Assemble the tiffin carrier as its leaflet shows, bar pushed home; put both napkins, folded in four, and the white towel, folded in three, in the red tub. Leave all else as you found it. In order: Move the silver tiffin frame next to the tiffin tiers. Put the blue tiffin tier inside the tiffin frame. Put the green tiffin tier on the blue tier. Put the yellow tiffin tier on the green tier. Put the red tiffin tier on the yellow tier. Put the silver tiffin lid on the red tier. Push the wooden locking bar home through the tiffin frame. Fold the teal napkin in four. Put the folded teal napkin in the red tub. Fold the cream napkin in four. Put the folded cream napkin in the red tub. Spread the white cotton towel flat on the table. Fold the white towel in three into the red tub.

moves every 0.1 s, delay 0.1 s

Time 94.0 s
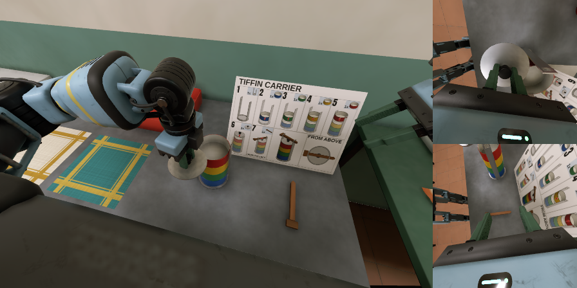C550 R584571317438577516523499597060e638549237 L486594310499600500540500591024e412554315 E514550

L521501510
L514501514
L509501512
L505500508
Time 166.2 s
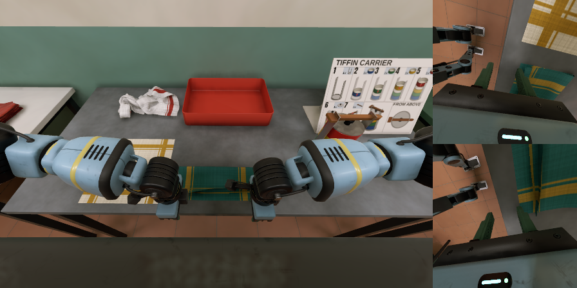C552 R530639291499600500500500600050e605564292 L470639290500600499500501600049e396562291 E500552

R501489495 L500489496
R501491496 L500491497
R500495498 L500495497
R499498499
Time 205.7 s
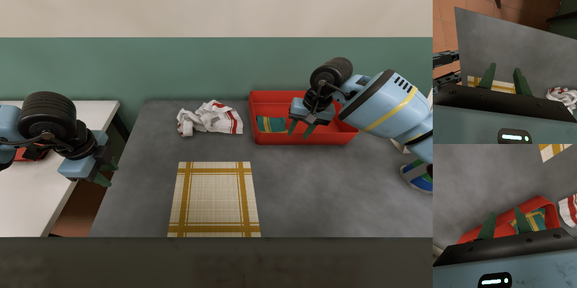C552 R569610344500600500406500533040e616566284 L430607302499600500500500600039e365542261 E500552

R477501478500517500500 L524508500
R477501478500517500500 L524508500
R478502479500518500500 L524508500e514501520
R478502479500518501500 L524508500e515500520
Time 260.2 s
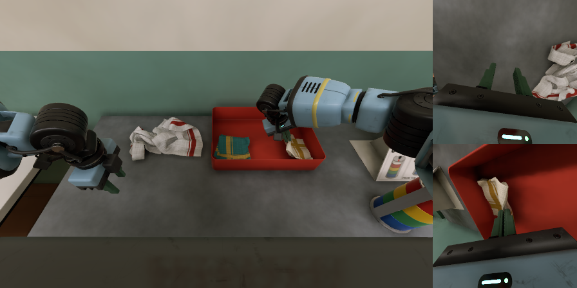C552 R569628354552585500415552499002e589553301 L433610299500600500499500600039e367539264 E500552

R490509499500500498500
R491509499500500498500
R491509499500500498500
R491508500500500498500
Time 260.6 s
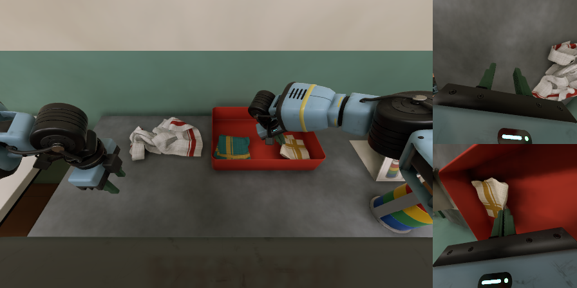C552 R565632354555584500416555500002e584556303 L433610299500600500499500600039e367539264 E500552

R491509499500500498500
R492508499500500498500
R494506499
R496503500500500499500
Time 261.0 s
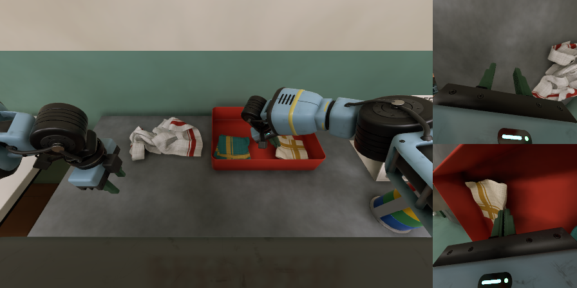C552 R562635353557582500418557499002e580558303 L433610299500600500499500600039e367539264 E500552

R498502500
hold
hold
hold
R499501500500500502510
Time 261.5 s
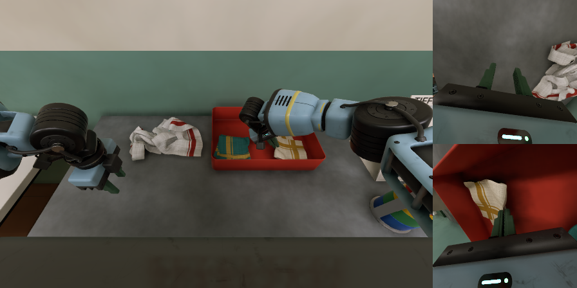C552 R561636353557582500418557500002e579559303 L433610299500600500499500600039e367539264 E500552

R496502500500500505521
R492504499500499510500
R488506499500499514512
R486505500500500517500
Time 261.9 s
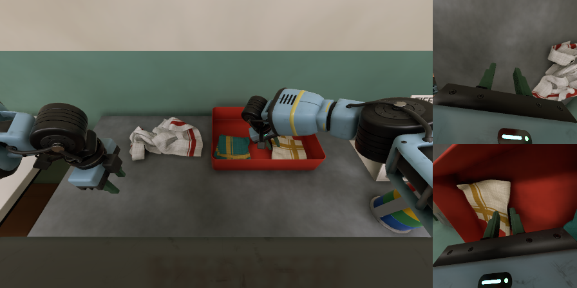C552 R559637353548588500412548499028e581558303 L433610299500600500499500600039e367539264 E500552

R485502500500500517503
R485500500501500515500
R485499500500500513500
R486499500500500511500
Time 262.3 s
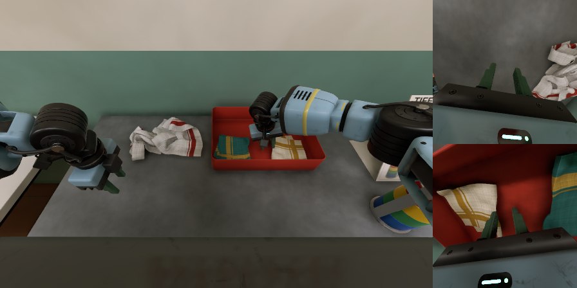C552 R551637353524597501403524499031e589559301 L433610299500600500499500600039e367539264 E500552

R488497500500500510500
R490490500500500508500
R493481502500500507500
R498476503500500507500
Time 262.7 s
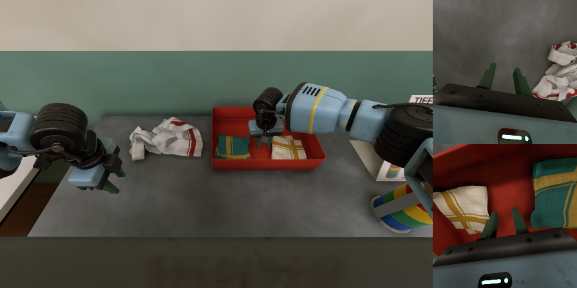C552 R547634353513599501401513499031e591559300 L433610299500600500499500600039e367539264 E500552

R502475504499500506500
R511477507500501505500
R519480511500502504500
R525482512
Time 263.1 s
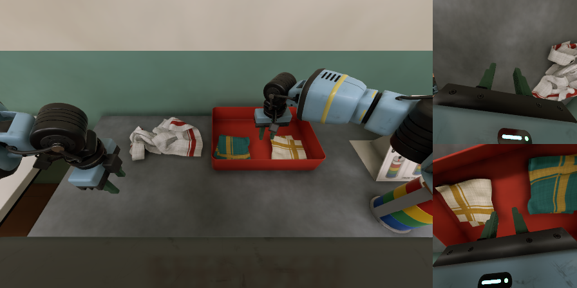C552 R550624356504600501400504500031e596555299 L433610299500600500499500600039e367539264 E500552

R526484512500501502500
R527486512500501502500
R525488512500501502500
R518490509500501501500
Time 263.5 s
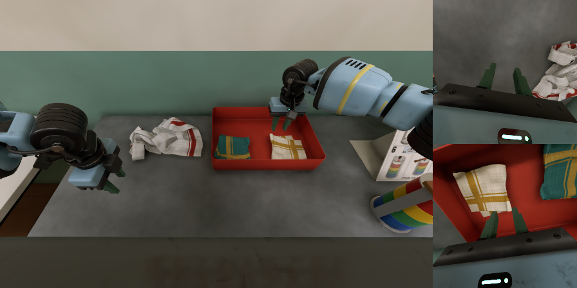C552 R563617362501600500400501502031e602551296 L433610299500600500499500600039e367539264 E500552

R511494505500501501500
R505497502
hold
hold
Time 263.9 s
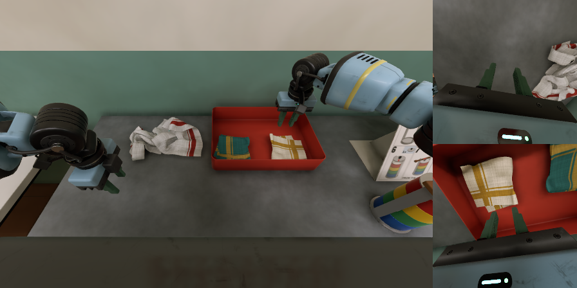C552 R565615363500600500400500502031e603551296 L433610299500600500499500600039e367539264 E500552

hold
R504503500500500499496
R510505499500500499488
R518509498500500498500
R524513497500500498491
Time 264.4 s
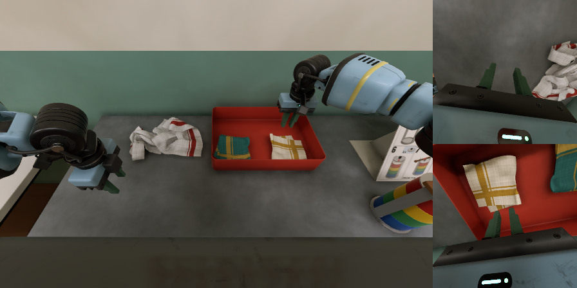C552 R569616363501600500400501502019e604551296 L433610299500600500499500600039e367539264 E500552

R528515496500501497500
R530515496500501497490
R528517496500500497500
R526519496499500497500
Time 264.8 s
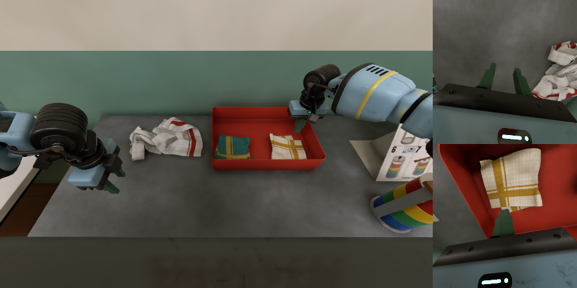C552 R581623361505600500400505503000e608553293 L433610299500600500499500600039e367539264 E500552

R518518498
R511517499
R506516499
R503517499
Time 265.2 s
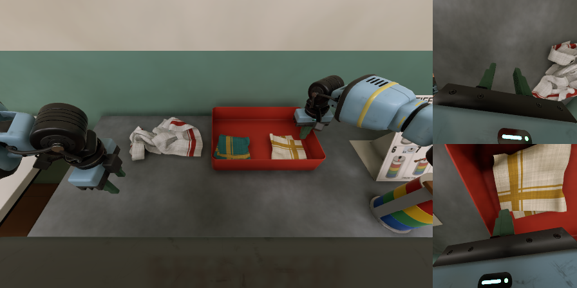C552 R588631360507600499400507503000e610557291 L433610299500600500499500600039e367539264 E500552

R502517499
R502515500
R501512500
R500509500
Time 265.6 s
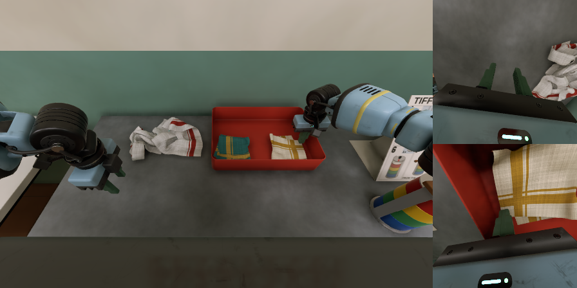C552 R589638360507600499400507503000e609560291 L433610299500600500499500600039e367539264 E500552

R500506500
R500506500
R500504500
R500503500
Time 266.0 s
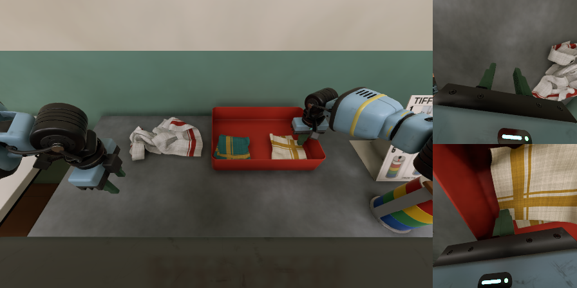C552 R589640360507600500400507503000e608562291 L433610299500600500499500600039e367539264 E500552

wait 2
R500502500
R500501501
R499501503
R499501505
R499501506
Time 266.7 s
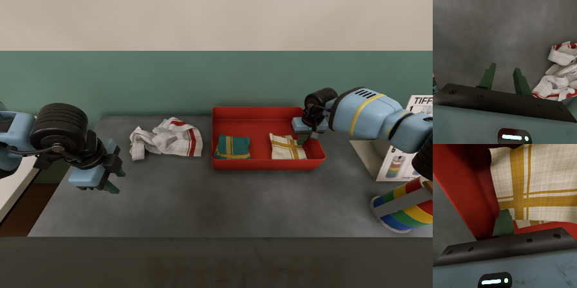C552 R589640361507600500400507503000e608562292 L433610299500600500499500600039e367539264 E500552

R499501507
R498501507
R498501507
R498501507
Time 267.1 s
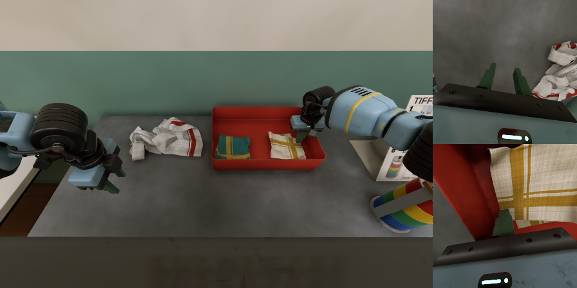C552 R588640364507600499400507503000e604562294 L433610299500600500499500600039e367539264 E500552

R499500507
R499494504
R498486502
R498482501
